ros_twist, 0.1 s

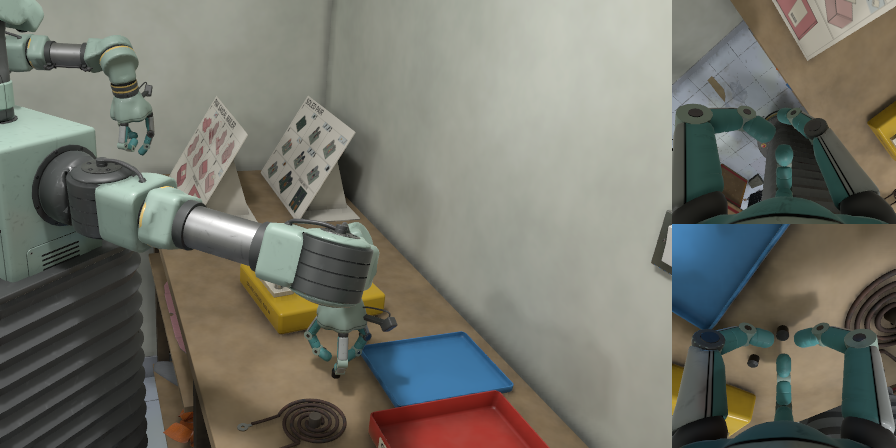R 328 -480 30, 0 0 -100, -91 42 0, 26, tips 0 -21 132, 18 10 132, -18 10 133. L 536 216 238, 26 0 -97, 68 -71 18, 10, tips 0 -1 147, 16 -9 108, -17 -9 108. Base. Camera -585 -945 756, 81 44 -40, 50 -86 8

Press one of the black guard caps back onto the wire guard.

right_twist: {linear: {x: 0.008, y: 0.015, z: -0.089}, angular: {x: 0.00, y: 0.00, z: 0.00}}
right_gripper: {position: 0.026}
right_thumb: {thumb_x: 0.000, thumb_y: 0.000, thumb_z: 0.000}
right_index: {index_x: 0.000, index_y: 0.000, index_z: 0.000}
right_middle: {middle_x: 0.000, middle_y: 0.000, middle_z: 0.000}
left_twist: {linear: {x: 0.000, y: 0.000, z: 0.000}, angular: {x: 0.00, y: 0.00, z: 0.00}}
left_gripper: {position: 0.010}
left_thumb: {thumb_x: 0.000, thumb_y: 0.000, thumb_z: 0.000}
left_index: {index_x: 0.000, index_y: 0.000, index_z: 0.000}
left_middle: {middle_x: 0.000, middle_y: 0.000, middle_z: 0.000}
cmd_vel: {linear: {x: 0.000, y: 0.000}, angular: {z: 0.00}}
